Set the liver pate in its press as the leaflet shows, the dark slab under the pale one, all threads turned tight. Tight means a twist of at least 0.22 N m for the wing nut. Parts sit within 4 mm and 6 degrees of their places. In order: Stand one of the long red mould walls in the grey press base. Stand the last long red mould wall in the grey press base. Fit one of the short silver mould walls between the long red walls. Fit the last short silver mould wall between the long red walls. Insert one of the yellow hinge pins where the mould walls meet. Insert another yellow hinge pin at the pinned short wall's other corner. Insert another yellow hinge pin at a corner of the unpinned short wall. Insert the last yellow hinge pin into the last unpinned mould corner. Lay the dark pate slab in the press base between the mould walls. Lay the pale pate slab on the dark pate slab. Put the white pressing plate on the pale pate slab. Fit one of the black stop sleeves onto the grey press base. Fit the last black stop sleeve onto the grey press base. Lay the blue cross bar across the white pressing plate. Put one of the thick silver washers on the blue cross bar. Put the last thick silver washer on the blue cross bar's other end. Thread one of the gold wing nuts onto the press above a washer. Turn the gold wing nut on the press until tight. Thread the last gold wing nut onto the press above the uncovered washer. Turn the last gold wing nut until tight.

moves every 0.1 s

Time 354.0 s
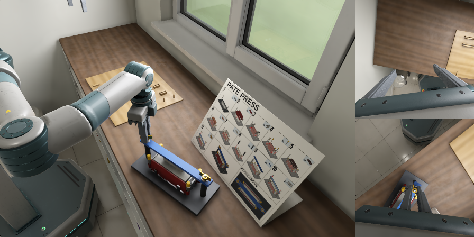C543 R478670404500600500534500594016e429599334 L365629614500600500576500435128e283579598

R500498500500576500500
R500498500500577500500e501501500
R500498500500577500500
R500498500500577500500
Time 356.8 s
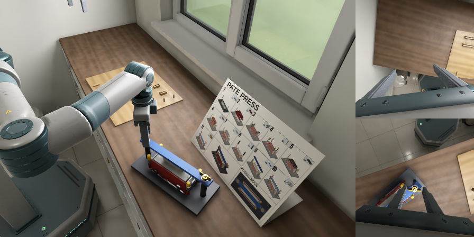C543 R479670404500600501485499599053e429599334 L365629614500600500576500435128e283579598

R498498500500424499500
R498498500500424499500
R499498500500424499500
R499499500500424500500e504502503
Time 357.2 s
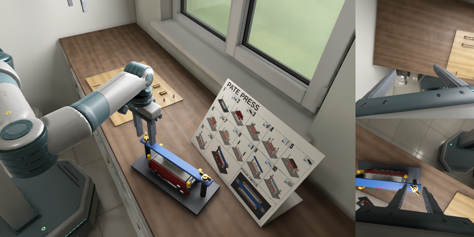C543 R479669404500600501418500558053e429600334 L365629614500600500576500435128e283579598

R499499500500424500500
R499499500500424499500
R499499500500424499500e502503501
R498499500500424499500
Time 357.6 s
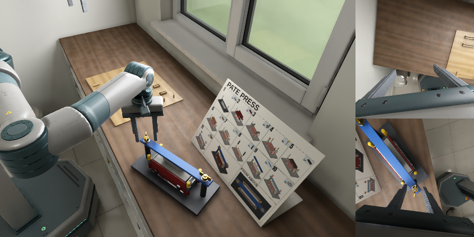C543 R479669404500600501402500481053e429600334 L365629614500600500576500435128e283579598

R498498500500424499500
R499498500500424499500
R499499500500424499500e502503501
R499499500499424499500
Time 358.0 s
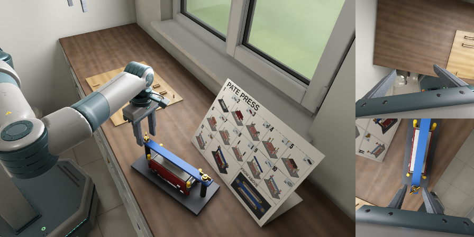C543 R479669405500600501446501416053e429600334 L365629614500600500576500435128e283579598

R499499500499424499500
R499499500499424499500
R499499500500424500500e502503501
R499498500500424500500
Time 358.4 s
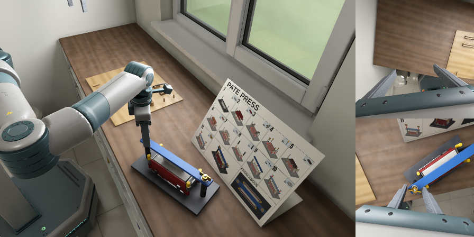C543 R479669405500600501523501403053e429601334 L365629614500600500576500435128e283579598

R498499499500427500500
R498498500500446499500
R498499500500468499500
hold
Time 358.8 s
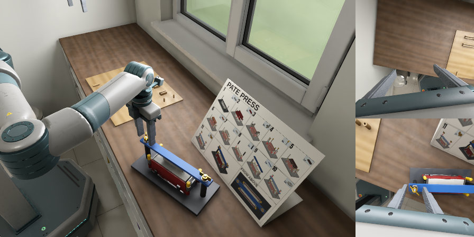C543 R479669405500600501571500430053e429601334 L365629614500600500576500435128e283579598

hold
hold
hold
R499498499500501500460
R499498499500503500460
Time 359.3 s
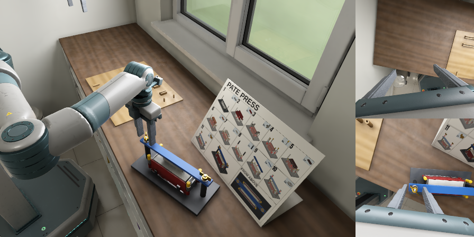C543 R479669405500600501573500431041e429601334 L365629614500600500576500435128e283579598

R499498500500509500460
R498499500500517500500
R498499500500535500500
R498499500500553501500e503502502
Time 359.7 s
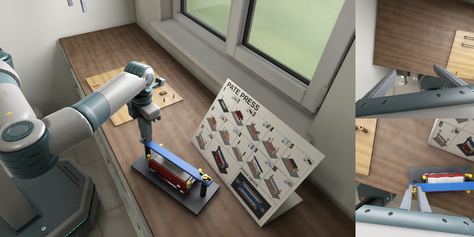C543 R479669405501600501561500421016e429601334 L365629614500600500576500435128e283579598

R498499500500566501500
R498499500500572501500
R498498500501575501500
R498498500501576501500e502500502
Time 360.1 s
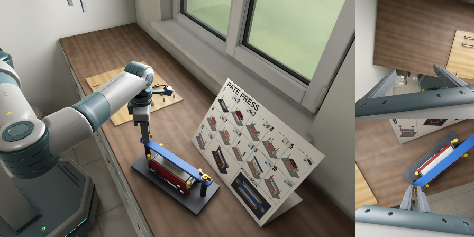C543 R479669404501600500494500400016e429600334 L365629614500600500576500435128e283579598

R498498500501576501500
R498498501501576501500
R498498501501576501500e501502500
R498498501501576500500
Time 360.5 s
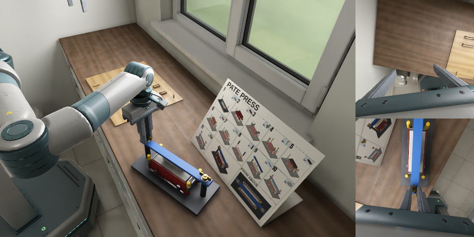C543 R479670404500600500424500435016e429600334 L365629614500600500576500435128e283579598

R498498502501576500500
R499498502501576500500
R499498502501577500500e501501500
R499498502501577500500
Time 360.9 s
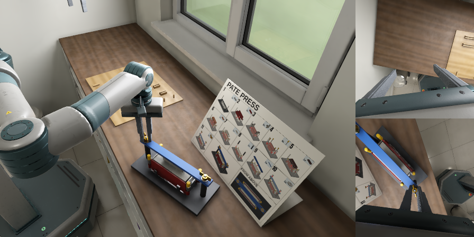C543 R478670404500600500401500510016e429600334 L365629614500600500576500435128e283579598

R500498502501577500500
R500498502501576500500
R500498502501576500500e502500502
R500498502501576500500
